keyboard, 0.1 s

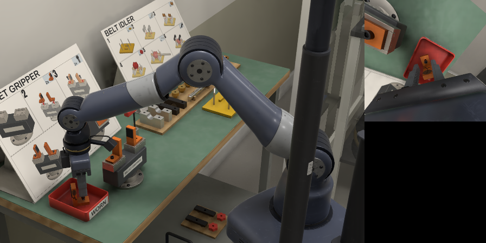R -255 979 1242, 0 100 0, 25 -1 -97, 32. Base. Camera 1934, 0 53 85, 100 -1 0

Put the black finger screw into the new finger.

> f7
